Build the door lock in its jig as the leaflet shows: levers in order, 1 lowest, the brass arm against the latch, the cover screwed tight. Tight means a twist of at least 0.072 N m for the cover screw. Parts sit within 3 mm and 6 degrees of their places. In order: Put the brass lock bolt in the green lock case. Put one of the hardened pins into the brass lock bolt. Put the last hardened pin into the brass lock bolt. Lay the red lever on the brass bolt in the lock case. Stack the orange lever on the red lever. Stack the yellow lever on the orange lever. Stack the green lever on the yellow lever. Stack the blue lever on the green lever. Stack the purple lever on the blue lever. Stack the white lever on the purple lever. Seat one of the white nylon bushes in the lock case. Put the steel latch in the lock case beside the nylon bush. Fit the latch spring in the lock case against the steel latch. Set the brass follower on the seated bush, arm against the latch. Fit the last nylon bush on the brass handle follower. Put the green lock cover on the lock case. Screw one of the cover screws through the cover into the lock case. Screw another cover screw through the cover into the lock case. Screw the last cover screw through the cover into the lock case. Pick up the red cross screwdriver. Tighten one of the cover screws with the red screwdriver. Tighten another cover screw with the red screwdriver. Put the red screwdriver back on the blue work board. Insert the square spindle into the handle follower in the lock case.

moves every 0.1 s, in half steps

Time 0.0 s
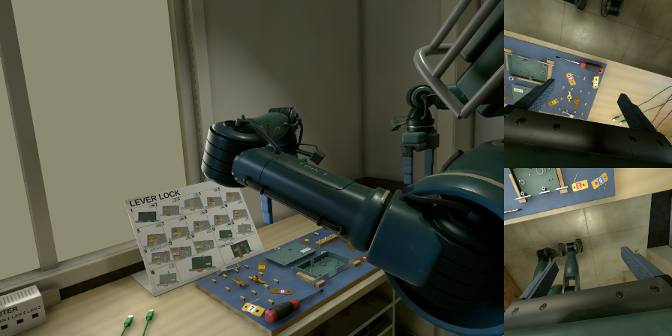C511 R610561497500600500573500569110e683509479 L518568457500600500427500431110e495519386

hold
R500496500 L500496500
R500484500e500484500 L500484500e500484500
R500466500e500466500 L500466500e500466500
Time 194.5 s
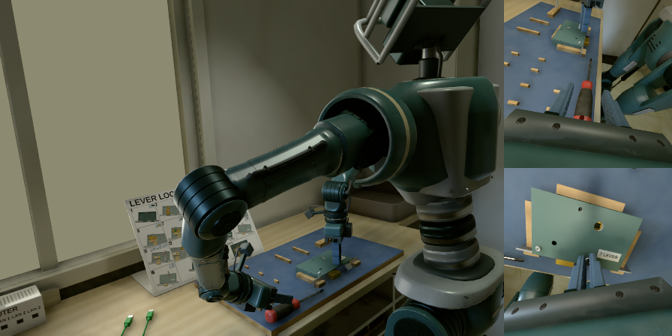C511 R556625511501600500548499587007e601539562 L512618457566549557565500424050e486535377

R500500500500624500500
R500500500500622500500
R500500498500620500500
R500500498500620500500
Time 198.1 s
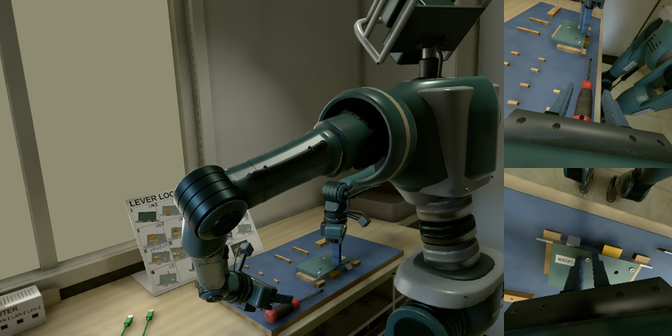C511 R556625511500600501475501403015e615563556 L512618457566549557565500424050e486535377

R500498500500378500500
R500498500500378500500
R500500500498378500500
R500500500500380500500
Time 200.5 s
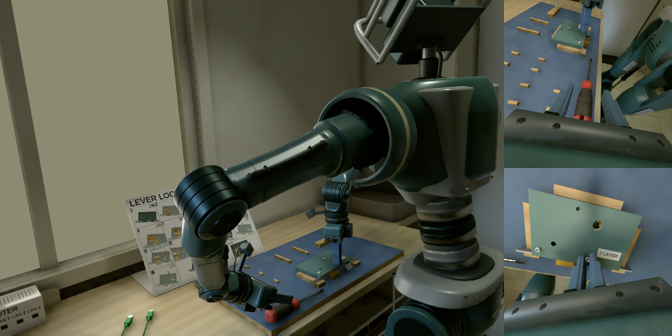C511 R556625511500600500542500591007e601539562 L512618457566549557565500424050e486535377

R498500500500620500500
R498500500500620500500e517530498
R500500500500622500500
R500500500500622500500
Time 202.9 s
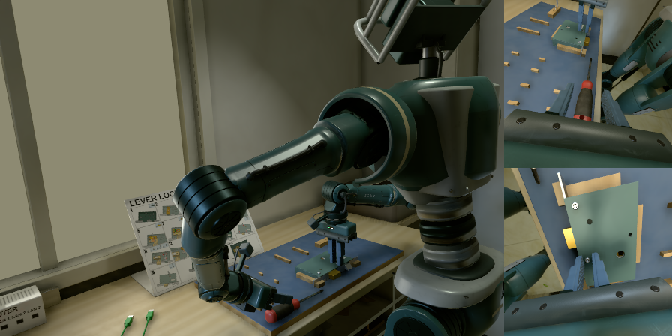C511 R557626511501600500432500573015e624584539 L512618457566549557565500424050e486535377

R500500500500492500500
R500500500500452500500
R500500500500410500500
R500500500500388500500
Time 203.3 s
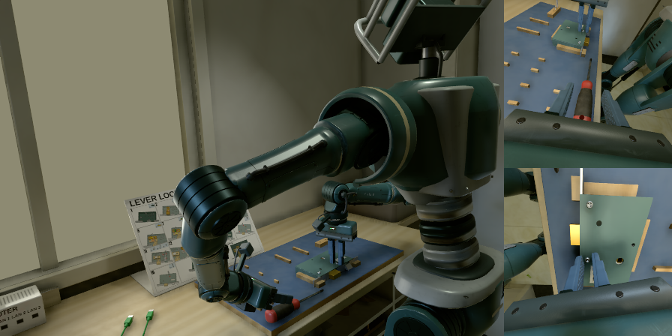C511 R557626511501600501412500547015e623580543 L512618457566549557565500424050e486535377

R500500498500386500500
R500500498500384500500
R500500500500386500500
R500498500500386500500
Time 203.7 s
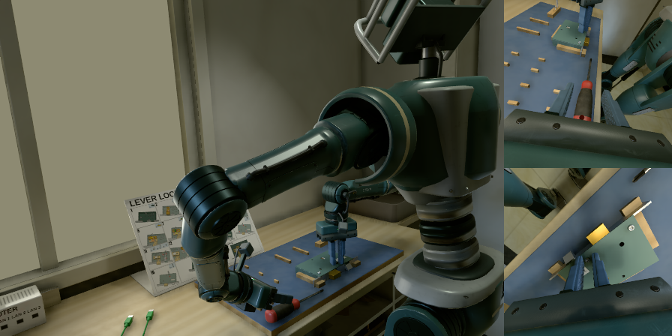C511 R556626511500600501406501466015e620573550 L512618457566549557565500424050e486535377

R500498500500384500500
R500500500500384500500
R500500500500384500500
R500500500500386500500
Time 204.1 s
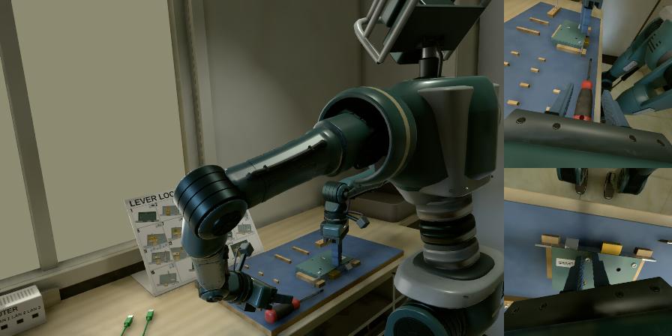C511 R556625511500600501463500407015e616565556 L512618457566549557565500424050e486535377

R500498500500386498500
R500500500500386498500
R500500500500384500500
R502500500500384500500
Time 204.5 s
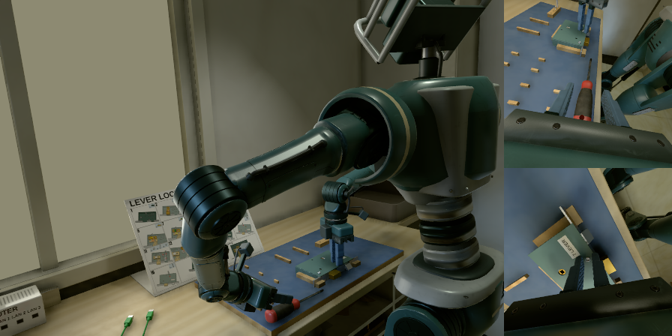C511 R556625511501600501535500406015e611557559 L512618457566549557565500424050e486535377

R500498500500386500500
R500500500500386500500
R500500500500386500500
R500500500500386498500
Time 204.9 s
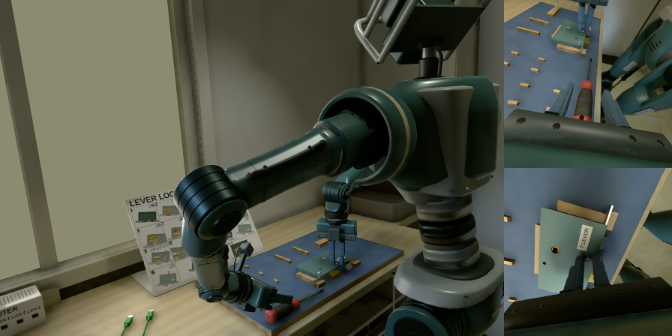C511 R556625511500600501596500473015e607550561 L512618457566549557565500424050e486535377

R500500500500384498500
R500500500498386500500
R502500500498386500500
R502500500500384500500
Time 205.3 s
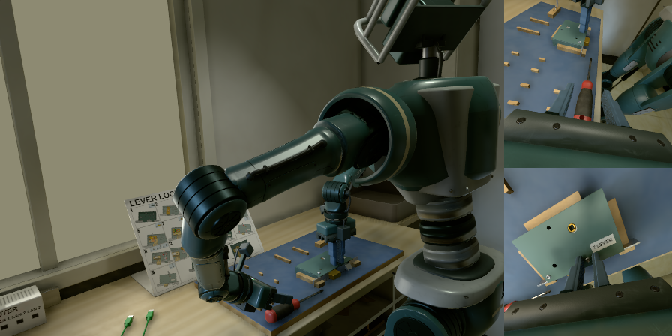C511 R556625511500600500589500545015e603543562 L512618457566549557565500424050e486535377

R500500500500392498500
R500500500500432498500
R500500500500474500500
hold
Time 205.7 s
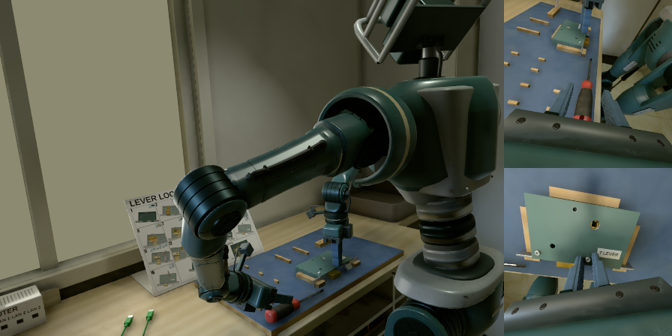C511 R556625511501600500547499588015e600539561 L512618457566549557565500424050e486535377

R500500502
R498500501500508500484
R498500500500546500500
R500500500500588500500
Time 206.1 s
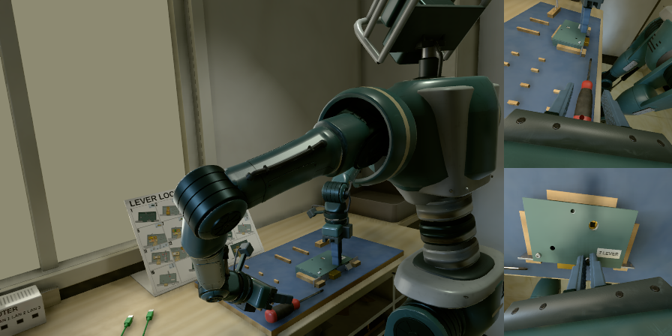C511 R556625511501600500557499582008e601540561 L512618457566549557565500424050e486535377

R500500500500610500500
R500500500500614500500e516528500
R500500498500614500500
R500500498500612502500
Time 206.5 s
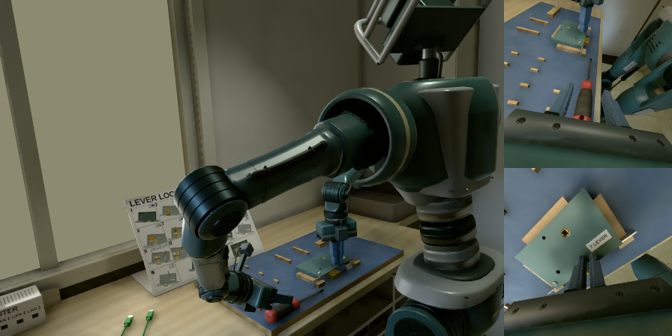C511 R556625511501600500599499514007e605546561 L512618457566549557565500424050e486535377

R500500498500612502500
R500500498500612500500
R498500500500614500500
R498500500500614500500
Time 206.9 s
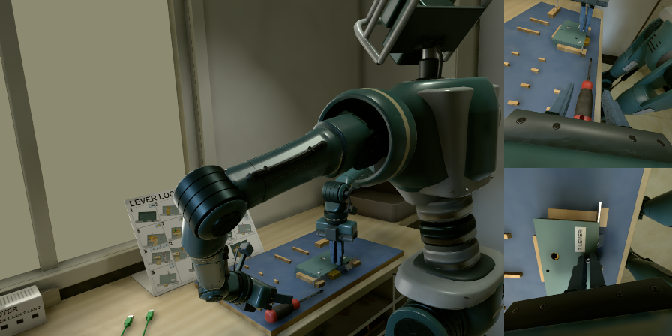C511 R557625511501600501578500437007e609553560 L512618457566549557565500424050e486535377

R498500500500614502500
R498500500500612502500
R498500500500612502500e517530488
R498500500500610500500
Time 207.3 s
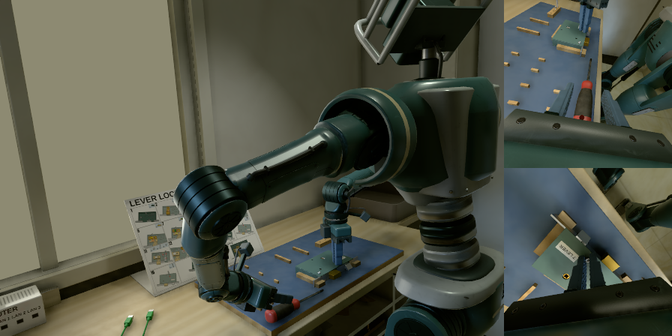C511 R557625511501600500506500400007e613561558 L512618457566549557565500424050e486535377

R498500500500592500500
R498500500500572502500
R498500501500562502500
R498500501500560500500
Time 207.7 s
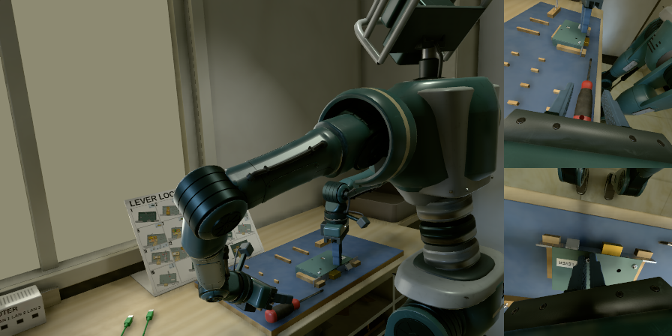C511 R557626511500600500450500413007e616566555 L512618457566549557565500424050e486535377

R498500501500560500500
R498500501502560500500
R498500501502560500500
R498500501500560500500
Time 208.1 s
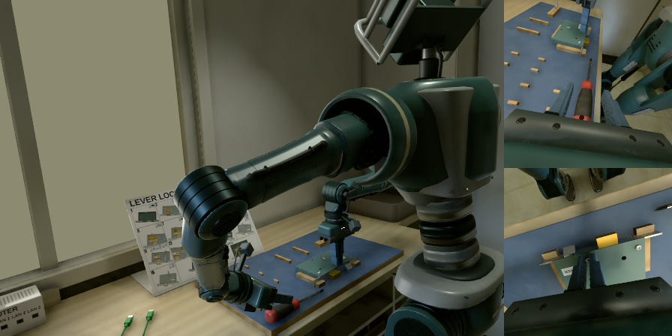C511 R557626511501600500418501443007e618570552 L512618457566549557565500424050e486535377

R498500501500560502500
R498500501501556502500
R498500501502542500500
R498500501500530500500
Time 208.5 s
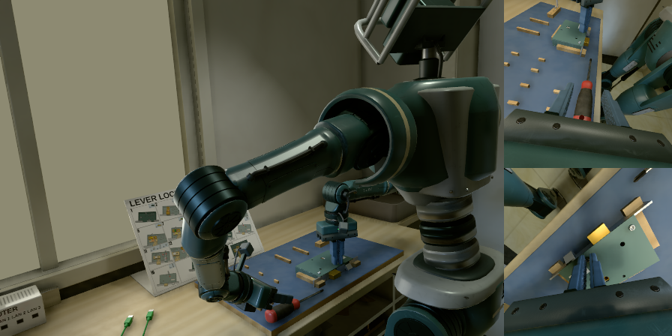C511 R557626511501600501402501478007e620574549 L512618457566549557565500424050e486535377

R498500500500522500500e500502498
R498500500500520500500
R498500500500520500500
R498500500500520502500
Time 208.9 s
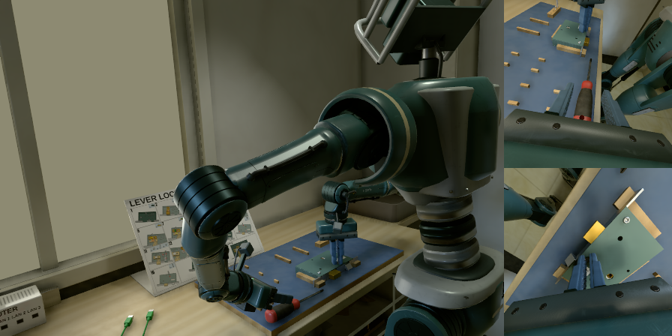C511 R557626511501600501400501492007e620575549 L512618457566549557565500424050e486535377

R498500500500520502500
R498500500500518500500
R498500500500518500500
R498500500500520502500
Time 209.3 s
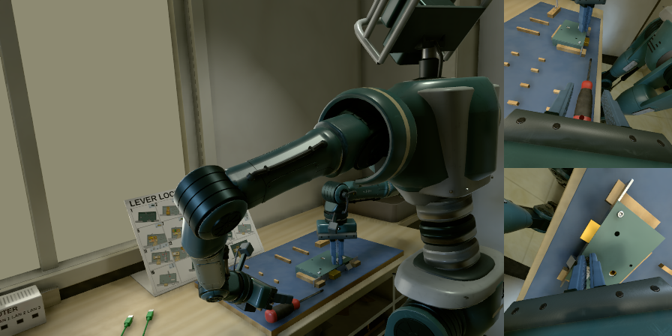C511 R557626511501600501400501508007e621576547 L512618457566549557565500424050e486535377

R498500500500520502500
R498500500500522500500
R498500500500536500500
R498500500500550502500
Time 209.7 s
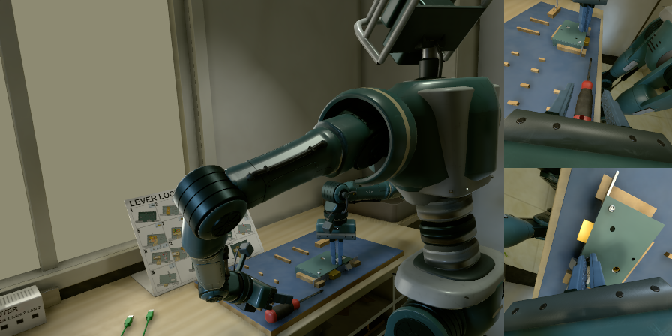C511 R557626511501600501404501528007e622578545 L512618457566549557565500424050e486535377

R498500500500558502500
R498500500500560500500
R496500499500560500500
R498502500500556502500
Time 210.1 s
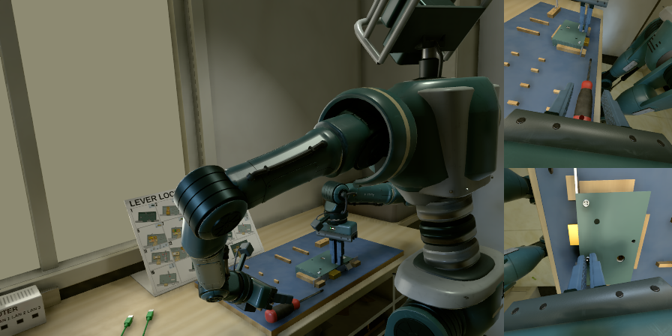C511 R557626511501600500424501565007e624582541 L512618457566549557565500424050e486535377

R498502500501536502500
hold
R498502500500502500500
hold
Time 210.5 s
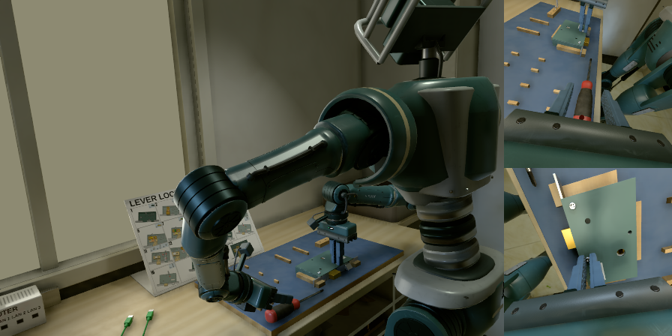C511 R557626511501600501436500577008e624584539 L512618457566549557565500424050e486535377

R500500500500500500500
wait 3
R500500500500500500510
R500500500500500500508
hold
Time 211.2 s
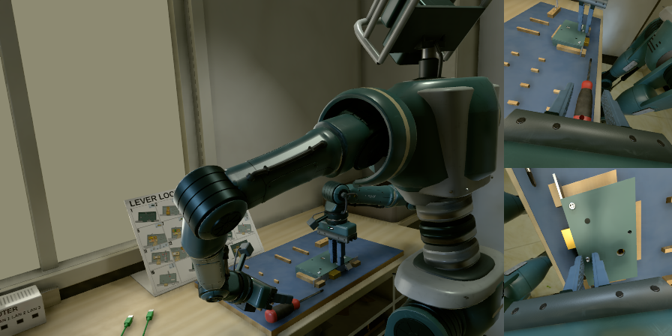C511 R557626511501600501436500577016e624584539 L512618457566549557565500424050e486535377

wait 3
R500498500
R500482500
R498458501
R498440501
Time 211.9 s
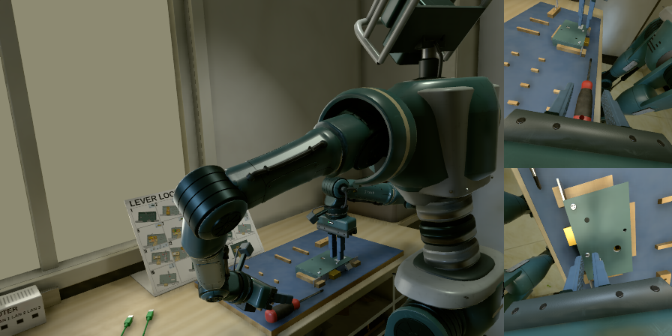C511 R557620511501600501436500577016e623583540 L512618457566549557565500424050e486535377

R499434504500498500500
R501448513500480500500
R502470523500454500503e496466540
R505488536500432498500e506450557
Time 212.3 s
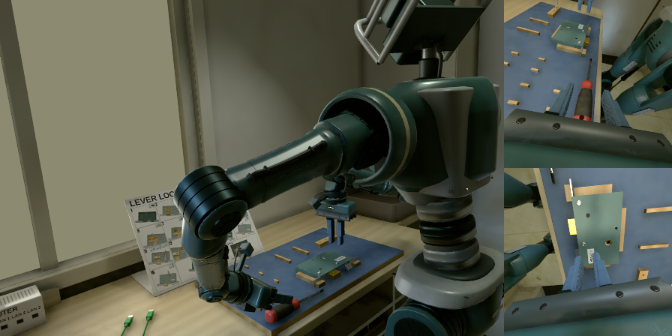C511 R557610515500600501420499560019e621579544 L512618457566549557565500424050e486535377

R505496545500420500500e512434569
R507500547500414500500e516438560
R506500549500412500500
R504500549500412500500
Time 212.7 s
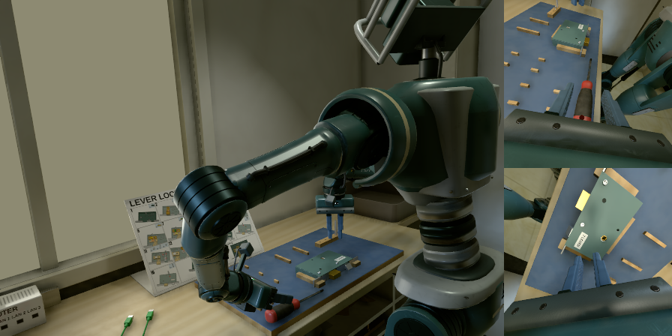C511 R558610525500600501400500502019e624567557 L512618457566549557565500424050e486535377

R504502549500412500500
R507502547500412498500
R506500549502412500500
R504500549502412500500
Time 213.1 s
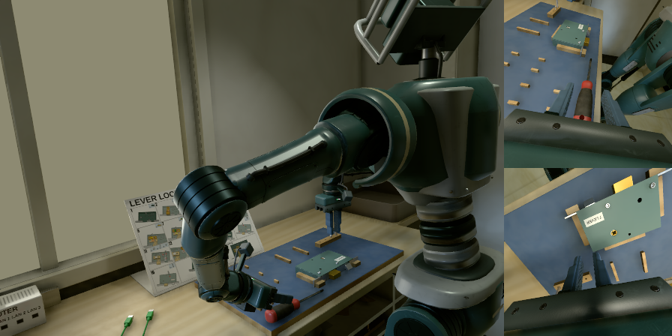C511 R559610534500600501415500448019e628559562 L512618457566549557565500424050e486535377

R505500547500412500500
R506500549500412500500
R506500549500410500500e520480511
R506500549500412500500e516484508
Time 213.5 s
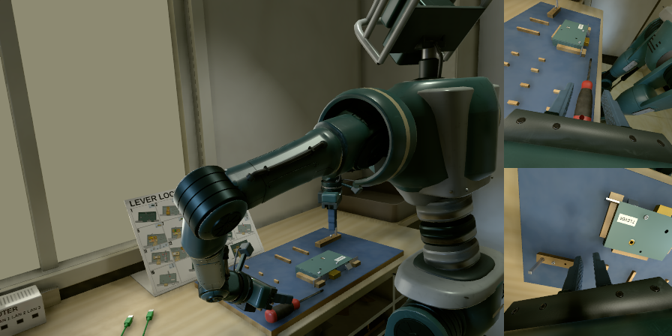C511 R560610544499600500463500407019e632553566 L512618457566549557565500424050e486535377

R504500549502412500500
R506500549502410499500
R507500547500412498500
R506500549500412500500
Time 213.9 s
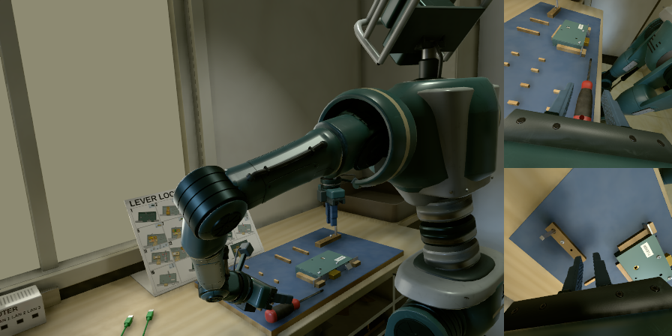C511 R561610554500600500526500404019e635548568 L512618457566549557565500424050e486535377

R504502549500412500500
R505502547500410500500
R506506543500412498500
R504514540500422498500
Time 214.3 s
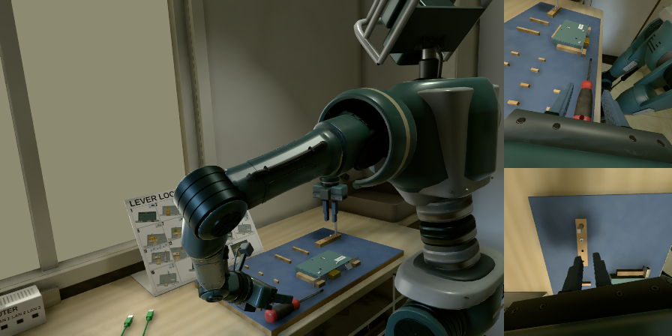C511 R563611565500600500583500445019e636545569 L512618457566549557565500424050e486535377

R504528534500436500500
R503540521500460500500
R503550511
R501536502
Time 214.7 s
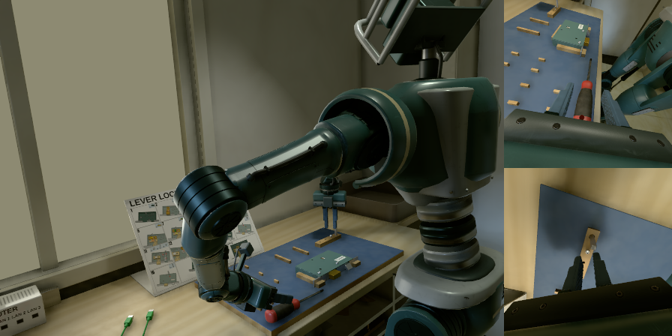C511 R563620569501600499594499466019e636546568 L512618457566549557565500424050e486535377

R500514500
hold
hold
R498516500
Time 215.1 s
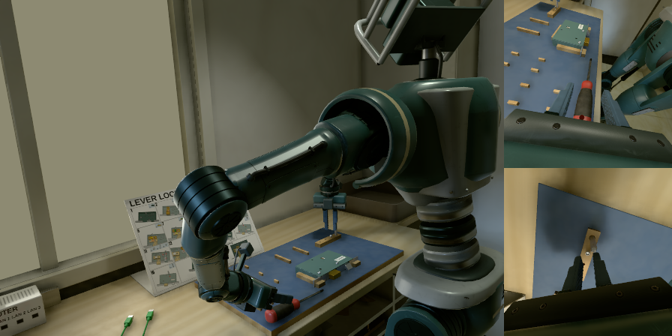C511 R563620569500600500594500466019e635547568 L512618457566549557565500424050e486535377

R498530500
R500532500
R500524500
R500514500
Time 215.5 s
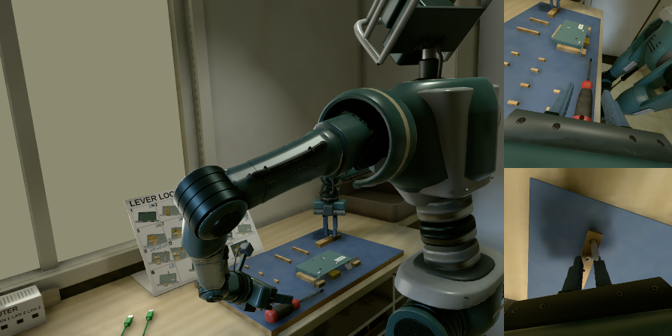C511 R563627569500600500594499466019e634550567 L512618457566549557565500424050e486535377

hold
R500500500
R500500500500500502481
hold
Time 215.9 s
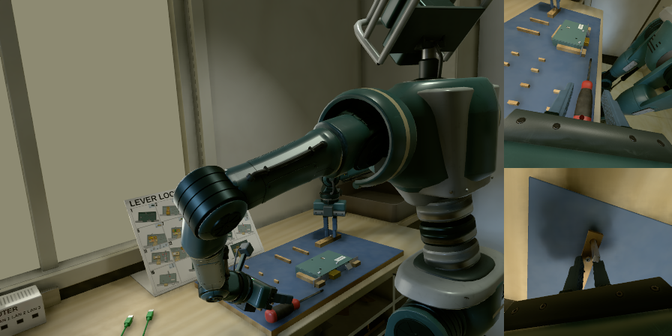C511 R563627569500600500594500465012e634550567 L512618457566549557565500424050e486535377

hold
hold
hold
hold
R500474500
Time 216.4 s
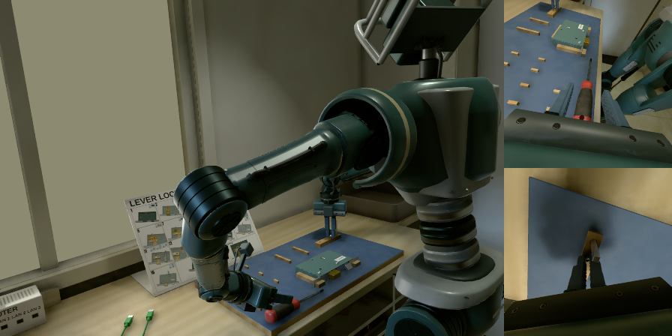C511 R563626569500600499594500466008e635550567 L512618457566549557565500424050e486535377

R500448500
R500432502
R500430500
R498432493500494498500
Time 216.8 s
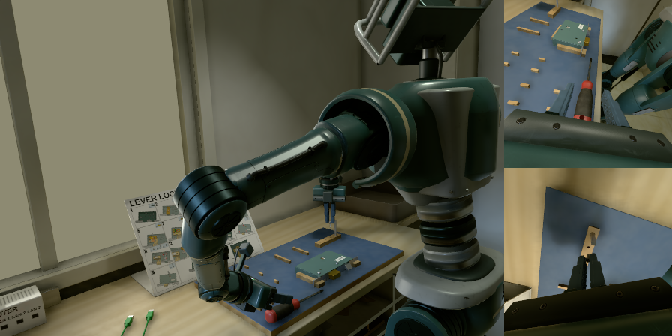C511 R563612569499600500594501466008e637545569 L512618457566549557565500424050e486535377

R492440483500486498500
R481462462500460500500
R468484438500432500500
R462498422500416500500
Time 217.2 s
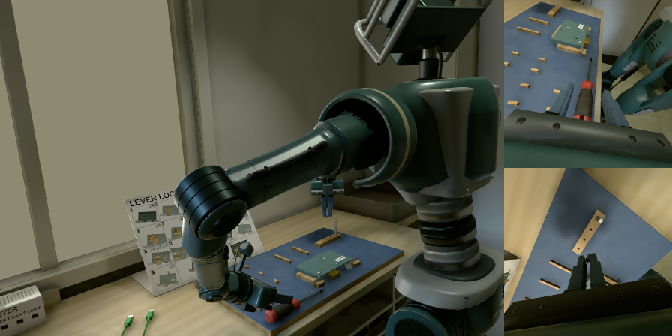C511 R558605559500600500600500502008e633542570 L512618457566549557565500424050e486535377

R459500416500410500500
R459502416500408500500
R459500416500410500500
R459500416498410500500
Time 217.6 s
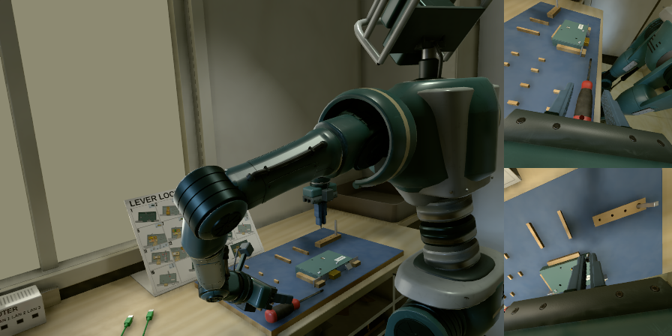C511 R549605541500600500577500563008e621542568 L512618457566549557565500424050e486535377

R460502414500408500500
R459504416500408500500
R460508420500412500500
R469526436500430500500
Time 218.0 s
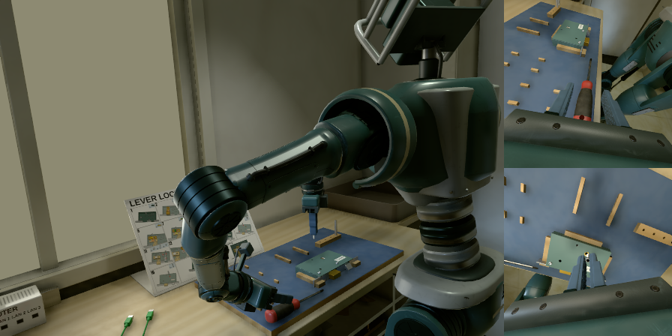C511 R541607524500600500523500597008e606542563 L512618457566549557565500424050e486535377

R480548456500454500500
R489558477500478500500
R496556493
R500536500
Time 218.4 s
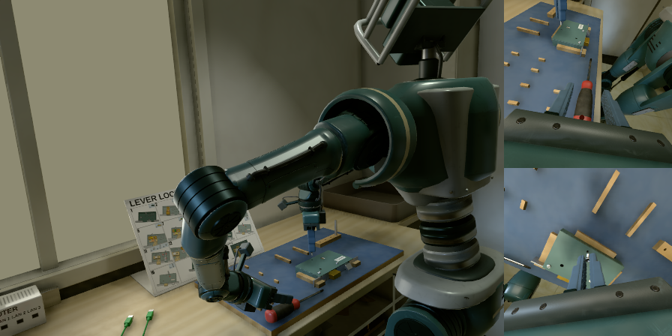C511 R539619520501600500509500600008e600547559 L512618457566549557565500424050e486535377

R500512500500500502500
hold
hold
hold
R502504500
